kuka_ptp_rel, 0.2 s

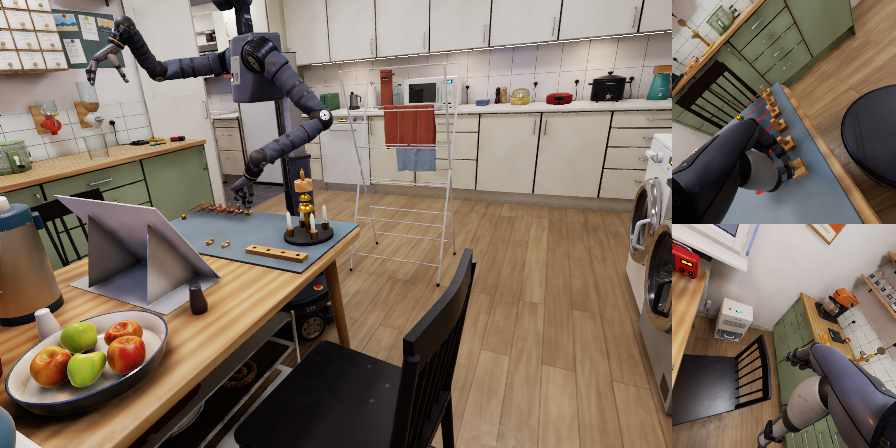R joints 85 19 -57 90 50 -103 54, 608 -59 1314, 0 0 -100, 100 1 0, 96, tips 15 -12 123, 21 106 124, 4 106 125, -13 107 122, -28 104 102. L joints -36 24 8 106 64 -58 -77, 242 281 803, 0 0 -100, -52 86 0, 0, tips 15 -40 124, 16 -56 125, 6 -44 68, -10 -40 60, -21 -40 54. Torso joints 866. Base. Camera 681 1790 1270, -46 -82 -35, -86 51 -7

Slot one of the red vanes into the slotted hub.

R: PTP_REL {A1 -0.01, A2 0.01, A3 0.00, A4 0.06, A5 -0.01, A6 -0.02, A7 0.03}
L: PTP_REL {A1 -2.13, A2 1.50, A3 2.58, A4 4.62, A5 0.91, A6 -2.19, A7 2.63}
L: SET_middle({middle_x 0.0, middle_y -0.1, middle_z -1.4})
L: SET_ring({ring_x 0.1, ring_y -0.4, ring_z -1.3})
L: SET_little({little_x -0.4, little_y -1.0, little_z -1.2})
